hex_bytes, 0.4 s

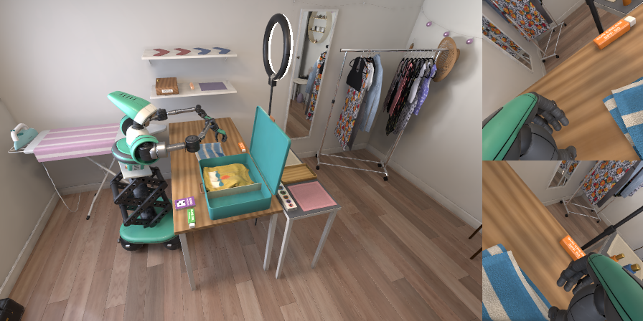R -164 991 1697, -8 100 -4, 84 9 54, 31, tips 15 24 124, 21 70 125, 4 70 125, -12 71 121, -28 72 109. L -279 991 1918, -8 100 -3, -93 -9 -35, 31, tips 15 -24 125, 21 -70 126, 4 -70 126, -13 -70 121, -28 -73 109. Base. Camera 1895, 1 58 82, 100 -2 0

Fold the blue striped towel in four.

800800800800800800AD1800800800800800800800800800800800800800800800800800800800800800ACC80080080080080080080080080080080080080080080087578D895
